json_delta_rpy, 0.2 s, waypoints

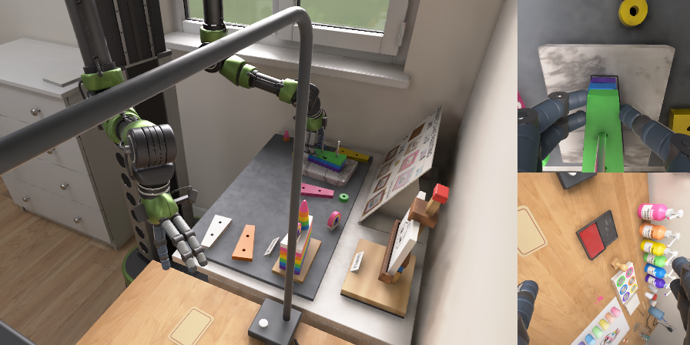R 565 -386 256, 62 -19 -76, 77 -1 64, 126, tips 0 -75 146, 12 74 147, -12 74 147. L 399 364 83, 12 -3 -99, -8 100 -4, 27, tips 0 22 145, 12 -22 146, -12 -22 146. Base. Camera 1005 -658 835, -53 61 -59, 76 65 0

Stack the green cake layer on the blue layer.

{"right": {"position": {"x": 0.0, "y": 0.1, "z": 0.3}, "rotation": {"roll": -0.2, "pitch": 0.4, "yaw": -0.1}, "index": {"index_x": 0.0, "index_y": -0.1, "index_z": 0.0}, "middle": {"middle_x": 0.0, "middle_y": -0.1, "middle_z": 0.0}}, "left": {"position": {"x": -0.7, "y": -0.1, "z": -1.2}, "grip": 0.20, "thumb": {"thumb_x": 0.0, "thumb_y": 1.0, "thumb_z": -0.5}, "index": {"index_x": 0.0, "index_y": -0.1, "index_z": 0.0}, "middle": {"middle_x": 0.0, "middle_y": -0.1, "middle_z": 0.0}}, "base": {"forward": -0.2, "left": -0.2, "turn_left": 0.0}}
